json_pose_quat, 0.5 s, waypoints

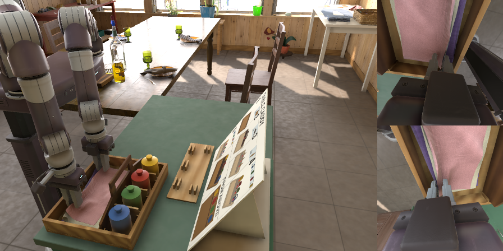R 270 -373 897, 0 0 -100, 100 -3 0, 16. L 275 -200 896, 0 -1 -100, -100 2 0, 16. Base. Camera 760 -899 1538, -20 83 -52, 97 22 -2
{"right": {"position": [0.270, -0.373, 0.897], "rotation": [0.001, -0.716, -0.698, 0.000], "gripper": 0.016}, "left": {"position": [0.275, -0.200, 0.896], "rotation": [0.005, 0.702, -0.713, 0.005], "gripper": 0.016}, "base": [0.000, 0.000, 0.000]}

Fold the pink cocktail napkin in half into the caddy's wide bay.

{"right": {"position": [0.271, -0.373, 0.984]}, "left": {"position": [0.276, -0.199, 0.982], "rotation": [0.005, 0.702, -0.713, 0.006]}}
